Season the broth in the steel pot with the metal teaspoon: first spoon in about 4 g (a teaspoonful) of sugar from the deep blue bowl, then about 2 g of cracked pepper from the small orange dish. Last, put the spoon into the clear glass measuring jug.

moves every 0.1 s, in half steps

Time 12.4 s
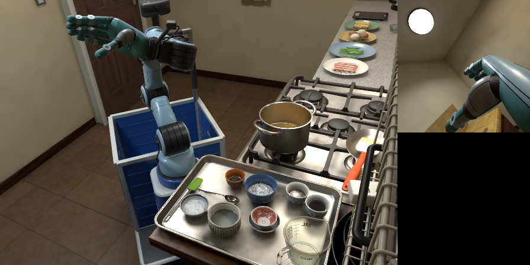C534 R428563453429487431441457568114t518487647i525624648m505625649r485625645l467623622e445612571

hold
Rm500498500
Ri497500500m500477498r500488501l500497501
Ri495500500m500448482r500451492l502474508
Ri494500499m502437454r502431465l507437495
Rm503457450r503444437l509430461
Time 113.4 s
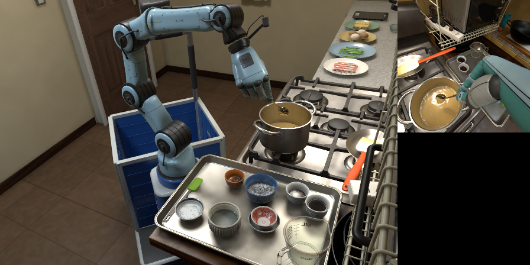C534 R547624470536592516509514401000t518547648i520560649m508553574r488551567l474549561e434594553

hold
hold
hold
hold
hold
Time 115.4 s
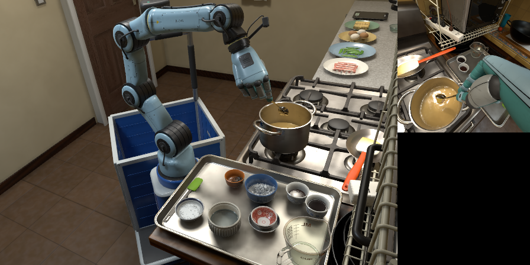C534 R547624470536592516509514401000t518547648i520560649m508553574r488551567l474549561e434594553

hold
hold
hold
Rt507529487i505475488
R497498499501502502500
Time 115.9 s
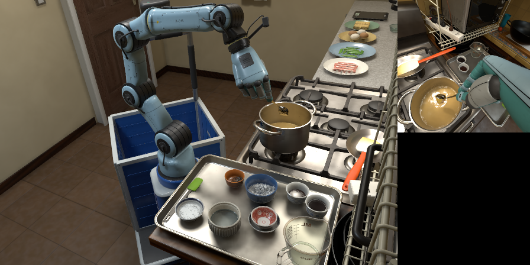C534 R547624470536592516509514401000t518547648i520560649m508553574r488551567l474549561e434594553

R494494496505506502500
R486488493510512502500
R477478486519522505500
R468470481526530505500t506527488i505474488
R463468478531534507500
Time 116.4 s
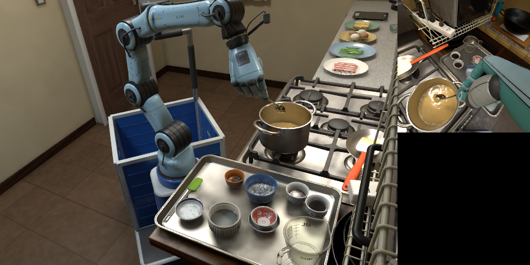C534 R543621468536591522495525403000t518548648i520561649m508553574r488551567l474549561e437593552

R460470477530536505500
R459480480528538504500
R456488483527540502500
R458496487524542501500
R456500488523544499500
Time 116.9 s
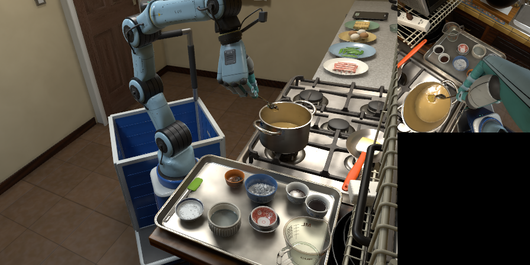C534 R534617465543586528469543415000t518548648i520561649m508553574r488551567l474549561e443590551

R459504489522544500500
R459506491522544500500
R460506493522544500500
R462504492521544498500
R462502492521544498500
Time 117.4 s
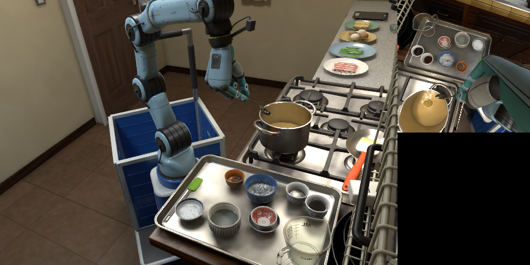C534 R527618463553581526446555436000t518548648i520561649m508553574r488551567l474549561e446589552

R463502494521544498500
R465502495521544498500
R467502494521544498500
R469502493522544500500
R468504491522544500500
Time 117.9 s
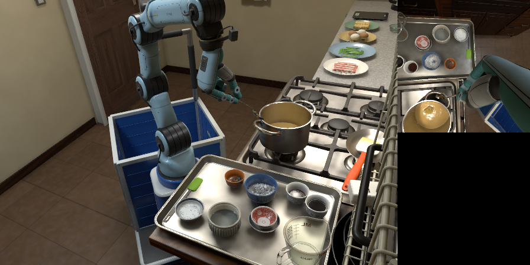C534 R520618461561577519431563465000t519548648i520561649m508553574r488551567l474549561e448589552

R468508491522544500500
R470514491522544500500
R469524487522542500500
R469534483522542502500
R467548479523542503500
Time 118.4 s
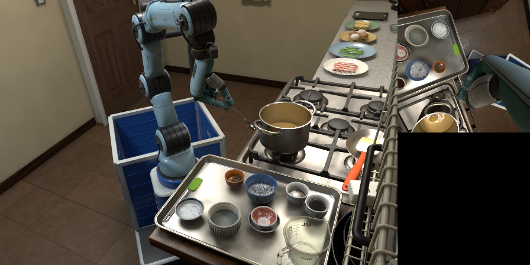C534 R514623458566574511425567497000t519548648i520561649m508553574r488551567l474549561e451588551

R469558476524542505500
R467564472524542505500
R467566472524542505500
R468566470524544505500
R470564469524544505500
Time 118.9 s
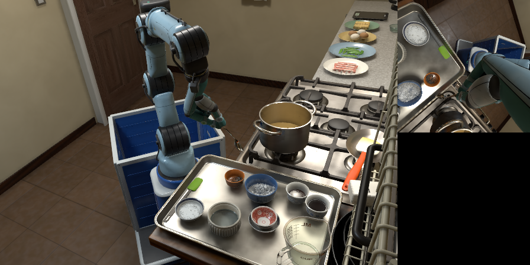C534 R507636452566575503428562531000t519548648i520561649m508553574r488551567l474549561e456588546

R472564468524542505500
R476558469525540507500
R487550473524536512500
R501542476526534515500
R511536478527532517500
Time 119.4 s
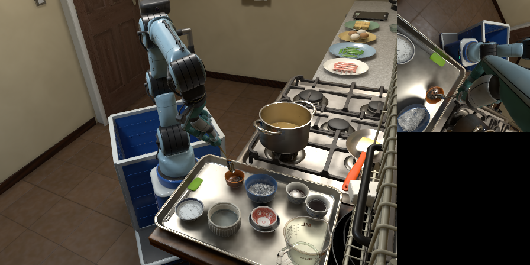C534 R504647446561580500436549560000t519548648i520561649m508553574r488551567l474549561e459588537

R516532481528530516500t505527488i505473488
R515530483525528513500
R510528487520526507500
R503526492513524499500
R496526500505520491500
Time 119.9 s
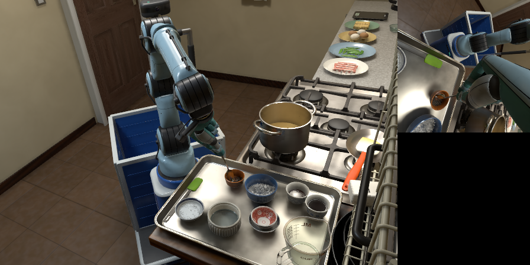C534 R506653443556583501447535577000t518548648i520561649m508553574r488551567l474549561e463588526

R487528505493512479500
R481528512481504469500
R476528516472498464500e482516581
R476530516468494465500
R478534515467490466500
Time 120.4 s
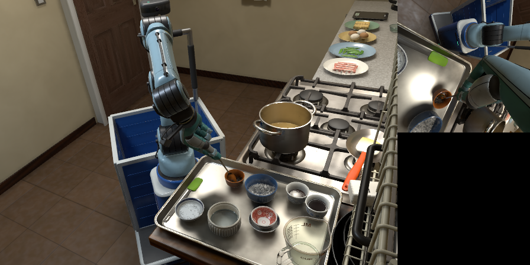C534 R503658445572568489458556571000t518548648i520561649m508553574r488551567l474549561e460590537

R480534515465486469500
R482534514463484472500
R484532513462482477500
R486530512461482479500
R487528512459484480500
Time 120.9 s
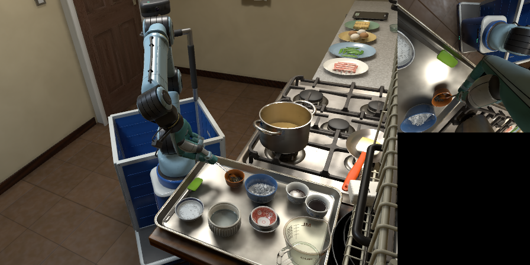C534 R500664447586549484464579549000t518548648i520561649m508553574r488551567l474549561e460594552

R489526509460488482500
R490522508464490480500
R490514508472494479500
R492508508478498479500
R493502509483500479500
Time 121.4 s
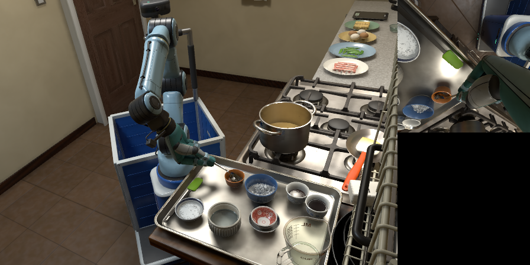C534 R499667449593532479475593528000t518548648i520561649m508553574r488551567l474549561e462598562

R493494509485500480500
R491486510489500483500
R491480510489500485500
R493478509491500489500
R495482509494500492500
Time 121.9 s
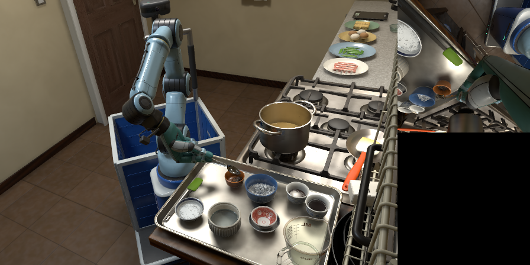C534 R497663451595519477485597520000t518548648i520561649m508553574r488551567l474549561e466600566

R496488506
hold
hold
hold
hold
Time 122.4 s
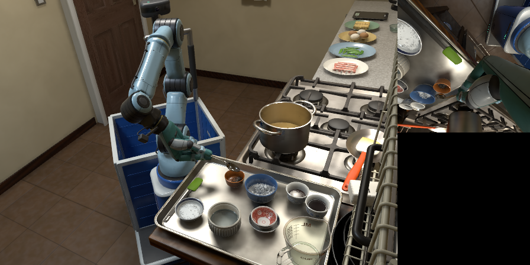C534 R497662451596518477487597520000t518548648i520561649m508553574r488551567l474549561e467600567

hold
hold
hold
hold
hold
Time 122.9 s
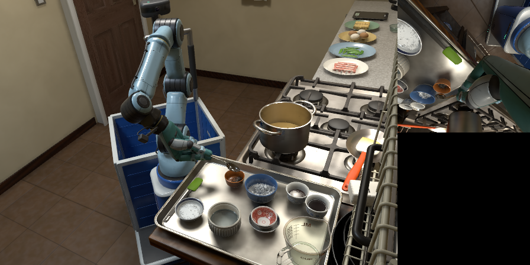C534 R497662451596518477487597520000t518548648i520561649m508553574r488551567l474549561e467600567

hold
hold
hold
hold
hold
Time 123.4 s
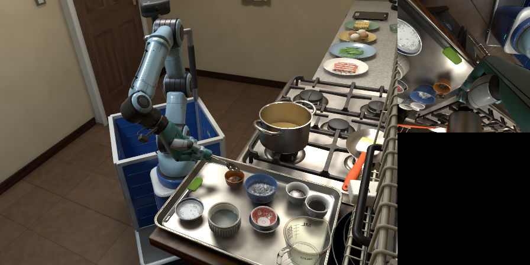C534 R497662451596518477487597520000t518548648i520561649m508553574r488551567l474549561e467600567

hold
hold
hold
hold
hold
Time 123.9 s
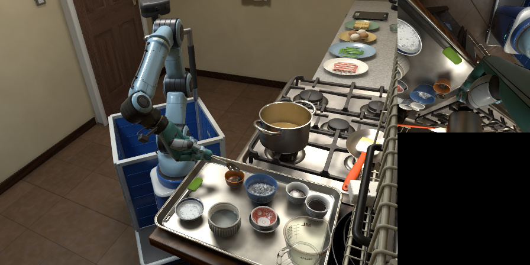C534 R497662451596518477487597520000t518548648i520561649m508553574r488551567l474549561e467600567

R503490501500498500500
R507478501500494500500
R513458505500486500500t504526489
R520438507501478502500
R527418508501472502500
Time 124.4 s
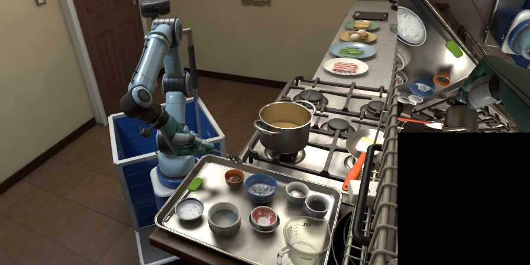C534 R499657452597518483485597519000t518548648i520561649m508553574r488551567l474549561e466599566

R532408509501468502500
R534402510501464502500e482484466
R539402510501464502500
R547408513501462502500
R556420516501460502500
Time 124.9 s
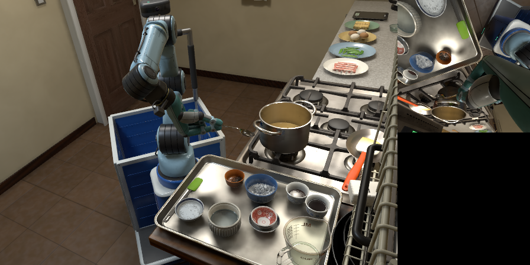C534 R507636456597521509477596515000t518548648i520561649m508553574r488551567l474549561e462595560

R569442521502458504500
R580462526500458504500
R588478529500458504500
R590488530500460504500
R593492531500460504500
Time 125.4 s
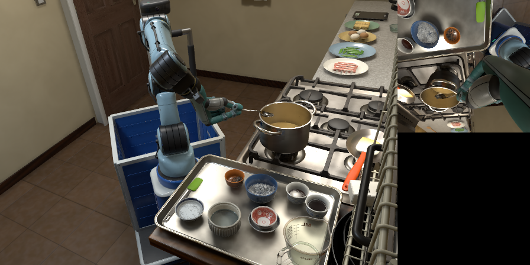C534 R524629462589525537470595507000t518548648i520561649m508553574r488551567l474549561e457592550

R590494530498462505500
R573494520490464506500
R554494510479468507500
R535492501467470505500
R524492496463472504500
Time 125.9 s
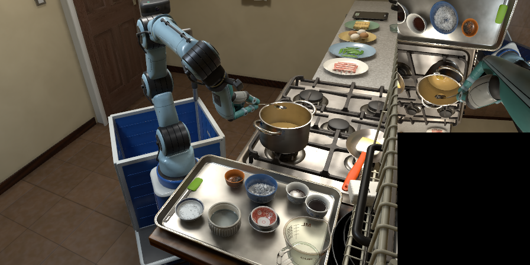C534 R535629466578534553466593491000t518548648i520561649m508553574r488551567l474549561e457590542

R517490495458474504500
R516490496459474506500
R516488498458474504500
R516488498459474506500
R515488500458476504500
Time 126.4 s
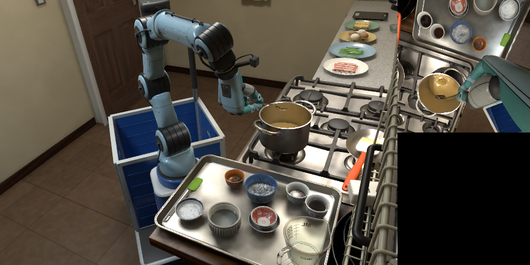C534 R539627465564554554468583455000t518548648i520561649m508553574r488551567l474549561e455590543

R516488502458476504500
R517488504458474504500
R518490506457474507500
R518488508457474507500
R516490508459474506500
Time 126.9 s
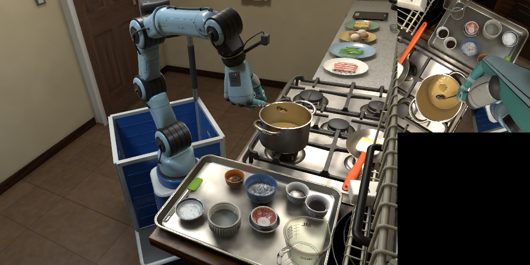C534 R542626466552572547476565428000t518548648i520561649m508553574r488551567l474549561e451591546

R517490510458474504500
R516490513458474504500
R517490515458474504500e463518515
R515492515458474504500
R516492517458476504500
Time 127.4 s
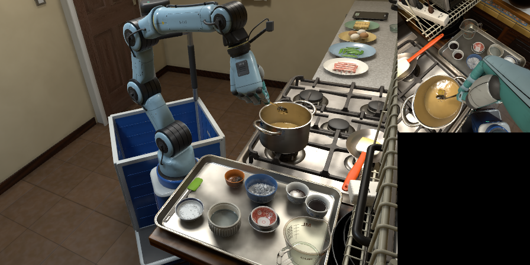C534 R545625468542585533490540409000t518548648i520561649m508553574r488551567l474549561e444593549

R514494518460476503500
R513496516465478504500
R510498513471482503500
R506498510
hold
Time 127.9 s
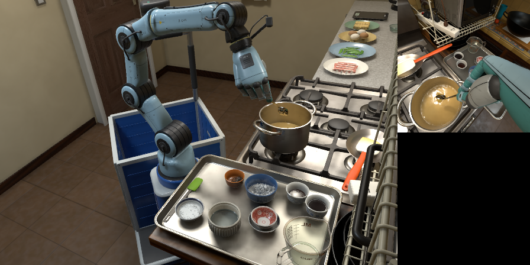C534 R547625470536591519501520402000t518548648i520561649m508553574r488551567l474549561e437596551

hold
hold
hold
hold
hold
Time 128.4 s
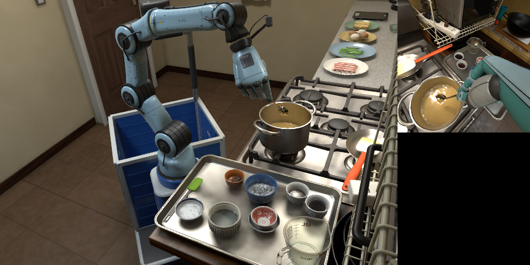C534 R547625470536591519501519402000t518548648i520561649m508553574r488551567l474549561e436596551

hold
hold
hold
hold
hold
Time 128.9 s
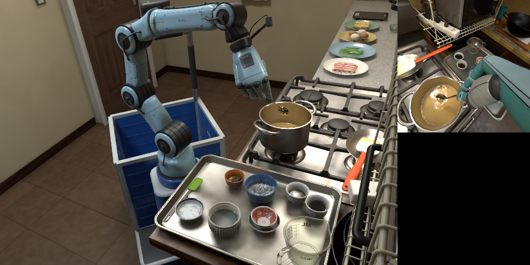C534 R547625470536591519501519402000t518548648i520561649m508553574r488551567l474549561e436596551

hold
hold
hold
hold
hold
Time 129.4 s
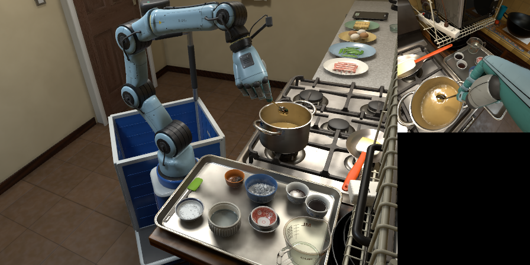C534 R547625470536591519501519402000t518548648i520561649m508553574r488551567l474549561e436596551

hold
hold
hold
hold
hold
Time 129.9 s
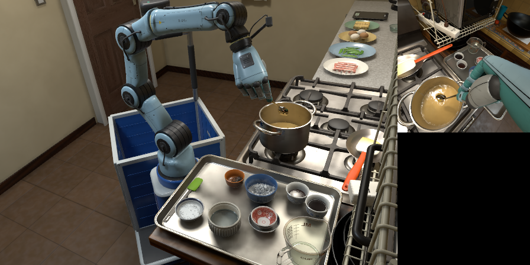C534 R547625470536591519501519402000t518548648i520561649m508553574r488551567l474549561e436596551

R494494496503504501500
R486486493507508501500
R472474485514516503500
R459464478521524504500
R449464471528530504500
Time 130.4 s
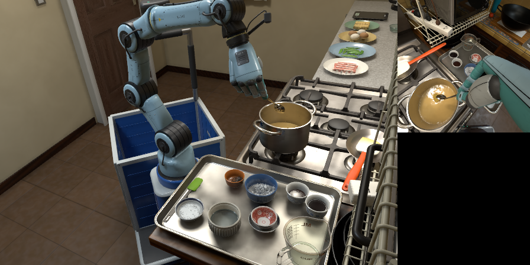C534 R543621468537590522494526404000t518548648i520561649m508553574r488551567l474549561e439594551

R443470467530534505500
R442482465532536504500
R444494463532538504500
R445500462532538504500
R445504460532538504500
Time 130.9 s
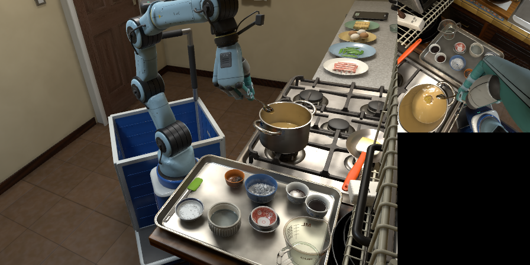C534 R531617461542585532468547418000t518548648i520561649m508553574r488551567l474549561e447591550

R445504462530538505500
R445506462530538505500
R445506462530538505500
R445510462532538504500
R444518463530538505500
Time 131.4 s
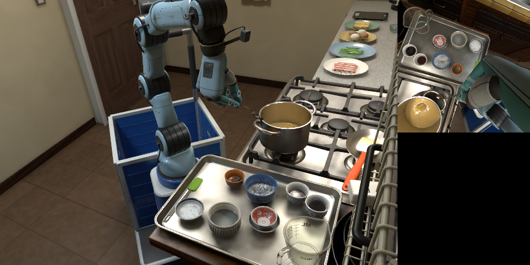C534 R520618453550578537447562442000t518548648i520561649m508553574r488551567l474549561e454589544

R445528462529536507500
R446546459528536510500
R448562459527534513500
R450574458524534516500
R451580460523532519500
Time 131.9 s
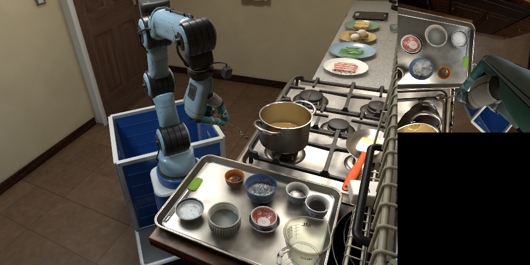C534 R509629445554575539431565470000t518548648i520561649m508553574r488551567l474549561e459588536

R453582459523532519500
R455582458520530518500
R461576462518528517500
R468568470515524515500
R480558478511516515500
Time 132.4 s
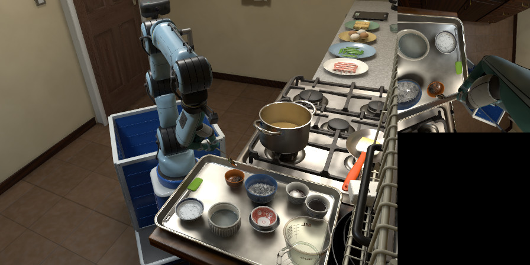C534 R501645437553576538420559493000t518548648i520561649m508553574r488551567l474549561e463589526

R490550487507510517500
R500544494502504516500
R506542498500502515500
R502540499499502507500
R498538501499500498500
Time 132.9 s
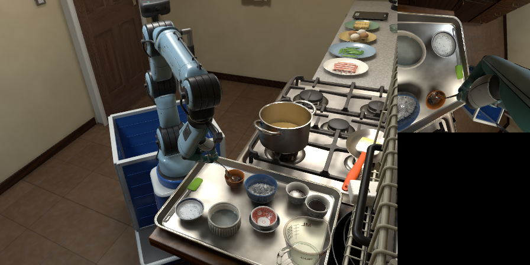C534 R500654436547580538415552497000t518548648i520561649m508553574r488551567l474549561e464590522

R491536499500500485500e495512509
R489534500502500473500t505526489i505472487
R490532498502500467500
R491528499503500464500
R493526499503500464500
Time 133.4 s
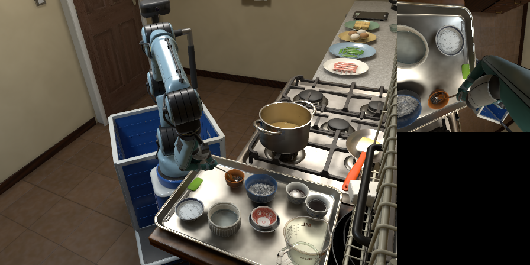C534 R499660436562568539426568498000t518548648i520561649m508553574r488551567l474549561e463592524

R491528499503500466500
R489528500502502462500
R485532500502502458500
R482532499501500456500
R482528499502500458500
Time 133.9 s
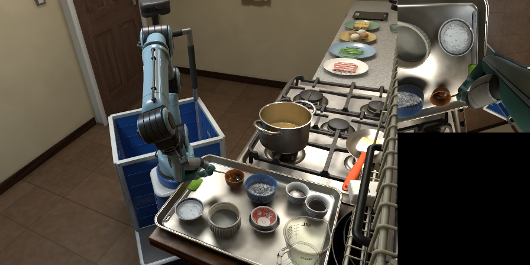C534 R498665436577550540446584499000t518548648i520561649m508553574r488551567l474549561e461594524

R484520498502500462500
R487514499503500466500
R487506499503500471500
R487500501502500473500
R487490499501500476500
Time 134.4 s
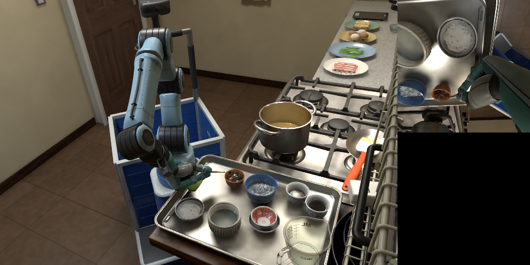C534 R495667436587528541469595501000t518548648i520561649m508553574r488551567l474549561e460595522

R487484499502500480500
R488480498502500484500
R491480499502500488500
R494484500
R498490501500500496500
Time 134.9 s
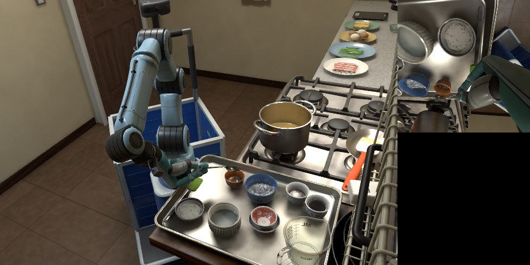C534 R493663436589519541478597502000t518548648i520561649m508553574r488551567l474549561e459595520

R498496501
hold
hold
R500500500
hold
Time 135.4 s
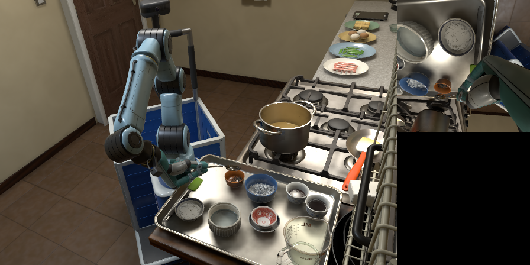C534 R493662436589519541479598502000t518548648i520561649m508553574r488551567l474549561e459595520

hold
hold
Rt506526489
hold
hold
